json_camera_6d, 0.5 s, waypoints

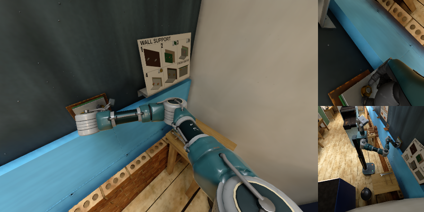R -305 14 586, -59 -46 66, 42 52 74, 15, tips 15 26 124, 15 67 126, 6 43 74, -10 40 66, -21 39 59. Base. Head -32 40. Camera 1542, 0 -76 -65
{"arm": {"position": [-0.305, 0.014, 0.586], "rotation": [0.689, -0.716, 0.114, 0.422, 0.524, 0.739], "gripper": 0.015, "thumb": [0.015, 0.026, 0.124], "index": [0.015, 0.067, 0.126], "middle": [0.006, 0.043, 0.074], "ring": [-0.010, 0.040, 0.066], "little": [-0.021, 0.039, 0.059]}, "base": [0.000, 0.000, 0.000], "head": [-0.556, 0.698]}

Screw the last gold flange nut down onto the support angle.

{"arm": {"position": [-0.306, 0.015, 0.586], "rotation": [0.724, -0.666, 0.182, 0.357, 0.587, 0.727], "gripper": 0.005, "thumb": [0.015, 0.032, 0.124], "index": [0.016, 0.056, 0.126], "middle": [0.006, 0.044, 0.074], "ring": [-0.010, 0.040, 0.066], "little": [-0.021, 0.039, 0.059]}, "base": [0.000, 0.000, 0.001], "head": [-0.541, 0.697]}
